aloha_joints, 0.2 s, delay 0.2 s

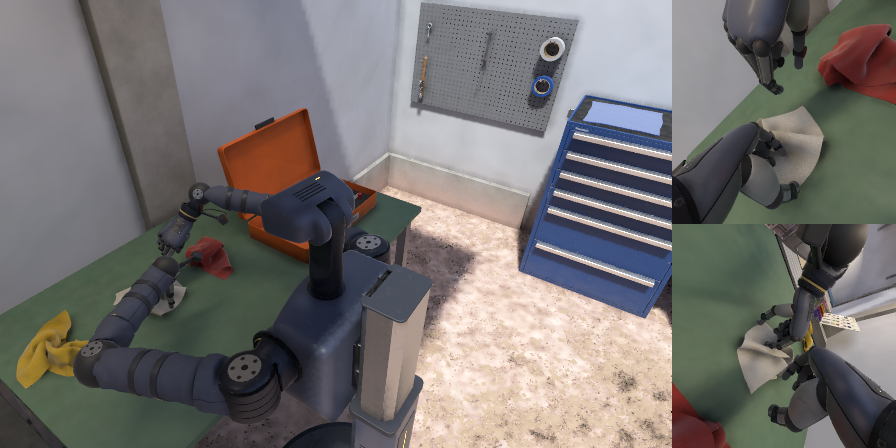R joints 82 22 -70 56 106 -69 -85, 694 -70 898, 41 11 -91, -25 97 0, 25, tips 15 19 125, 15 75 125, 6 43 74, -10 40 66, -22 39 60. L joints 85 25 -90 91 53 -68 63, 620 35 830, 0 0 -100, -98 18 0, 25, tips 15 -19 124, 15 -74 125, 6 -43 74, -10 -41 66, -21 -39 60. Torso joints 567. Base. Camera -342 559 1803, 45 -68 -58, -83 -55 1
[1.478, 0.429, -1.574, 1.585, 0.919, -1.192, 1.097, 0.26, 0.015, -0.019, 0.124, 0.015, -0.074, 0.125, 0.006, -0.043, 0.074, -0.010, -0.041, 0.066, -0.021, -0.039, 0.060, 1.440, 0.382, -1.227, 0.969, 1.843, -1.196, -1.484, 0.26, 0.015, 0.019, 0.125, 0.015, 0.075, 0.125, 0.006, 0.043, 0.074, -0.010, 0.040, 0.066, -0.022, 0.039, 0.060, 0.567, 0.000, 0.000, 0.000]

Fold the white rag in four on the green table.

[1.451, 0.427, -1.583, 1.577, 0.891, -1.172, 1.105, 0.26, 0.015, -0.020, 0.124, 0.014, -0.074, 0.125, 0.006, -0.043, 0.074, -0.010, -0.041, 0.066, -0.021, -0.039, 0.060, 1.440, 0.382, -1.227, 0.969, 1.843, -1.196, -1.484, 0.25, 0.015, 0.019, 0.124, 0.015, 0.075, 0.125, 0.006, 0.043, 0.074, -0.010, 0.040, 0.066, -0.021, 0.039, 0.060, 0.567, 0.000, 0.000, 0.000]
